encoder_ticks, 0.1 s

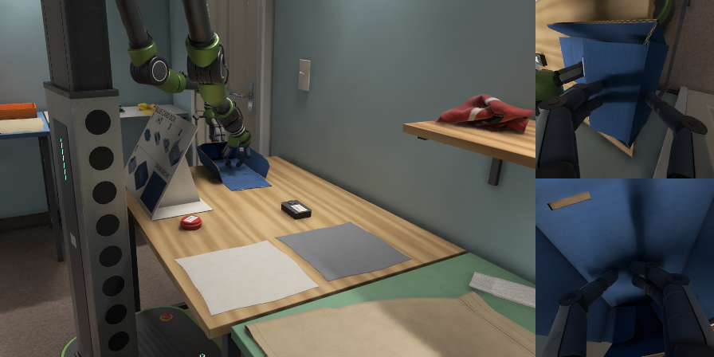R joints -45 27 35 -41 -39 -77, 498 185 23, 4 37 -93, -92 37 11, 17, tips 0 -18 146, 12 16 147, -12 17 146. L joints 19 14 70 -4 -80 -122, 497 305 87, -13 -55 -82, 19 80 -57, 58, tips 0 38 146, 12 -38 146, -12 -37 146. Torso joints 782. Base. Camera -481 -1243 537, 60 74 -32, 78 -62 3
1532,2359,2448,1584,1604,1171,17,0,-18,146,12,16,147,-12,17,146,2268,2202,2840,1998,1134,656,58,0,38,146,12,-38,146,-12,-37,146,782,0,0,2048

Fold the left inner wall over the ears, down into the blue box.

1534,2377,2393,1568,1627,1195,40,0,-36,150,12,24,149,-12,17,146,2249,2187,2863,1962,1147,680,57,0,37,146,12,-36,146,-12,-36,146,781,0,0,2048
